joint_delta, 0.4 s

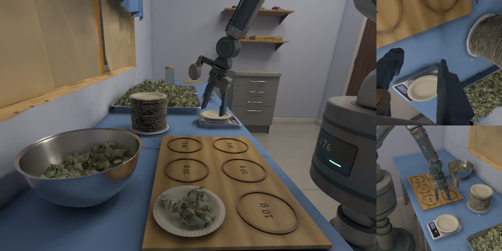R joints 35 39 115 -2 7 92, 494 -332 124, 26 -19 -94, 77 -55 33, 72. Torso joints 221. Base. Camera 617 531 342, -6 -94 -33, -100 5 3

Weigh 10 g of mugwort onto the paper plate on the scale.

R406522409521568482500 B500500500
